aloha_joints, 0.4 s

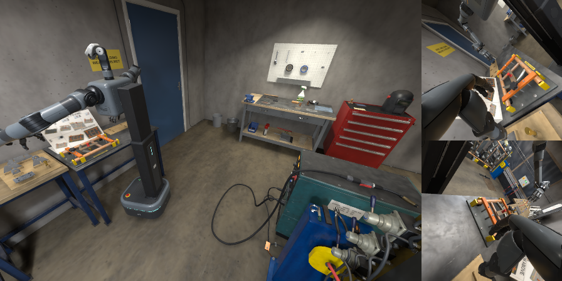R joints 86 98 -148 126 -9 16 24, 332 -253 111, 24 2 -97, -9 100 0, 63, tips 17 7 124, 27 87 125, 6 87 125, -16 88 121. L joints 11 81 -32 77 -41 77 51, 464 382 194, 23 -25 -94, 19 96 -21, 80, tips 17 1 124, 28 -95 125, 6 -95 125, -17 -95 121. Torso joints 814. Base. Camera -889 1080 822, 12 -84 -53, -99 -16 3
[0.190, 1.408, -0.562, 1.343, -0.711, 1.336, 0.893, 0.83, 0.017, 0.001, 0.124, 0.028, -0.095, 0.125, 0.006, -0.095, 0.125, -0.017, -0.095, 0.121, 1.508, 1.713, -2.576, 2.192, -0.164, 0.278, 0.426, 0.66, 0.017, 0.007, 0.124, 0.027, 0.087, 0.125, 0.006, 0.087, 0.125, -0.016, 0.088, 0.121, 0.814, 0.000, 0.000, 0.000]

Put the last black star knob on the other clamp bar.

[0.190, 1.405, -0.564, 1.340, -0.713, 1.335, 0.891, 0.83, 0.017, 0.001, 0.124, 0.028, -0.095, 0.125, 0.006, -0.095, 0.125, -0.017, -0.095, 0.121, 1.313, 1.734, -2.357, 1.899, -0.356, 0.628, 0.542, 0.66, 0.017, 0.006, 0.123, 0.027, 0.086, 0.125, 0.006, 0.087, 0.125, -0.016, 0.088, 0.121, 0.816, 0.000, 0.000, 0.000]
